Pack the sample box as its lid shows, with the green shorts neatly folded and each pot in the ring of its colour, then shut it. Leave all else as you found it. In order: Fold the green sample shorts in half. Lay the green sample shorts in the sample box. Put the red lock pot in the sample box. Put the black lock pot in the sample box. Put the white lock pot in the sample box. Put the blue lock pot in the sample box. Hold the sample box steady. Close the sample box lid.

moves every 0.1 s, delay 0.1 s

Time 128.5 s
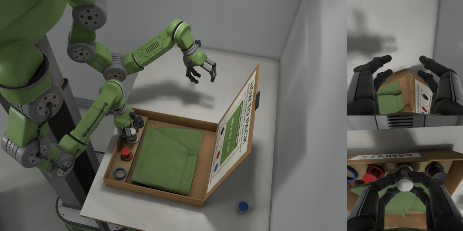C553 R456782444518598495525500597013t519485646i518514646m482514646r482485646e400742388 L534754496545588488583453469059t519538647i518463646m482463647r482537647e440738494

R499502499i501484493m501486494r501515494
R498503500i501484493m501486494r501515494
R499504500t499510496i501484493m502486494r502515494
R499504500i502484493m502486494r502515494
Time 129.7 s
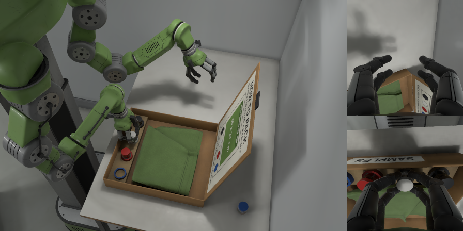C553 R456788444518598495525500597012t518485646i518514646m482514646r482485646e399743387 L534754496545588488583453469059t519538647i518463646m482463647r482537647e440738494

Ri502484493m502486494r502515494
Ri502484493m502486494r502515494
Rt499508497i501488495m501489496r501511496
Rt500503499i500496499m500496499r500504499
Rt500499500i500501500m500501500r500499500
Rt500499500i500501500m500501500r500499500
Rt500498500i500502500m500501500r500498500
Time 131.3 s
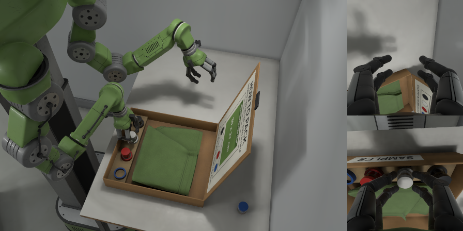C553 R455785444518598495525500597030t519477646i518523646m482523646r482477646e399743387 L534754496545588488583453469059t519538647i518463646m482463647r482537647e440738494

R499488500
R499488500
R499488500
R499488500
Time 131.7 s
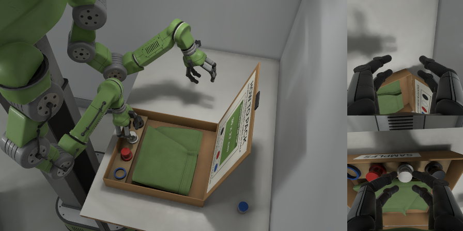C553 R455779444518598496525500597030t519477646i518523646m482523646r482477646e400741388 L534754496545588488583453469059t519538647i518463646m482463647r482537647e440738494

R499493500
R499498500
hold
hold
R502496495500499500500t500497500i500504500m500503500r500496500
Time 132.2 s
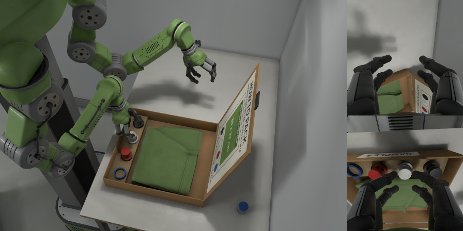C553 R455777444518598495525500597030t519477646i518523646m482523646r482477646e400740389 L534754496545588488583453469059t519538647i518463646m482463647r482537647e440738494

R505493491500498500500t500492500i500509500m500508500r500491500
R506492490500497499500m500508500
R506492490500497499500t500495500
R506492489499497500500
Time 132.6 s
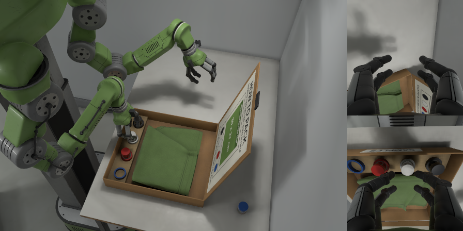C553 R457775441519598496522500598043t519470646i518530647m482529647r482470647e399740388 L534754496545588488583453469059t519538647i518463646m482463647r482537647e440738494

R507491488499497500500
R508491487500497499500
R509490486500497499500
R509491484500496499500e494492500 Le500501500
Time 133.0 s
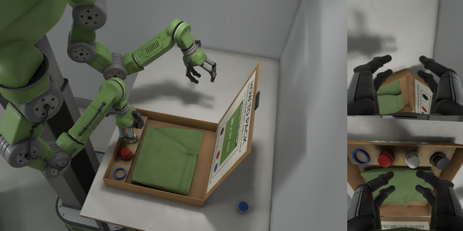C553 R461771436519598497517500598047t519469646i518532646m482532647r482468646e397738388 L534754496545588488583453469059t519538647i518463646m482463647r482537647e440738494

R510491483500496499500
R511492481500495499500
R512493479500493499500
R513494477500492498500
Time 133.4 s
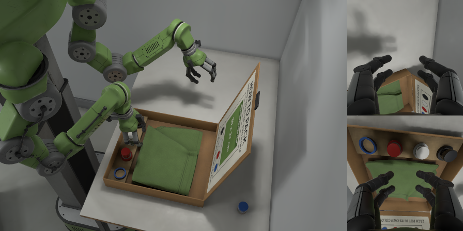C553 R465767428520598499511499599047t519469646i518532646m482532647r482468646e395735388 L534754496545588488583453469059t519538647i518463646m482463647r482537647e440738494

R514494474500491498500
R514494471500490498500
R514494469500489498500
R515494467500489498500
